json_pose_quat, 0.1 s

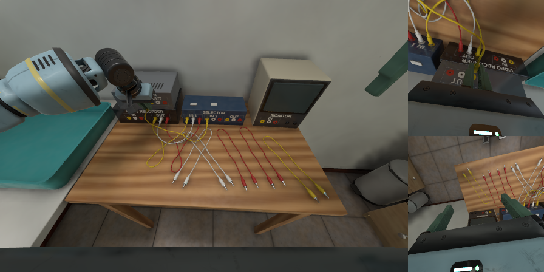R 401 -334 372, 0 0 -100, 0 100 0, 110. L 657 232 139, 41 -1 -91, 2 100 0, 11. Base. Head 0 49. Camera 202 0 481, 66 0 -75, 0 -100 0
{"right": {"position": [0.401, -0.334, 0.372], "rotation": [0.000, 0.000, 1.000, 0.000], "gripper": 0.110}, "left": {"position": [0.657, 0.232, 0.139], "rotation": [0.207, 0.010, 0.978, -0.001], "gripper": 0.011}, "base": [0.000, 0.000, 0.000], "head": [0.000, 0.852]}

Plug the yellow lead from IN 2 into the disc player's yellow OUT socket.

{"left": {"position": [0.659, 0.232, 0.139], "rotation": [0.208, 0.010, 0.978, -0.002], "gripper": 0.000}}
